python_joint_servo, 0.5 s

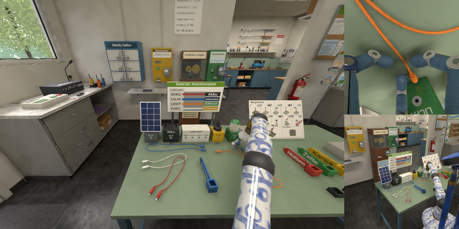R joints 31 58 -6 31 16 86 -74, 634 -313 773, 18 11 -98, 75 63 21, 30, tips 0 -23 133, 20 12 133, -20 11 133. Torso joints 274. Base. Camera 32 150 1329, 90 -1 -45, -1 -100 0
arm.servo_j([0.544, 1.018, -0.102, 0.544, 0.281, 1.494, -1.297])
arm.gripper.move(0.030)
arm.move_thumb(0.000, -0.023, 0.133)
arm.move_index(0.020, 0.012, 0.133)
arm.move_middle(-0.020, 0.011, 0.133)
torso.move(0.274)
base.move(0.000, 0.000, 0.000)

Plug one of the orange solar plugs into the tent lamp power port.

arm.servo_j([0.540, 1.072, -0.125, 0.458, 0.293, 1.551, -1.213])
arm.gripper.move(0.020)
arm.move_thumb(0.000, -0.018, 0.133)
arm.move_index(0.016, 0.009, 0.133)
arm.move_middle(-0.016, 0.009, 0.133)
torso.move(0.272)
base.move(0.000, 0.000, 0.001)
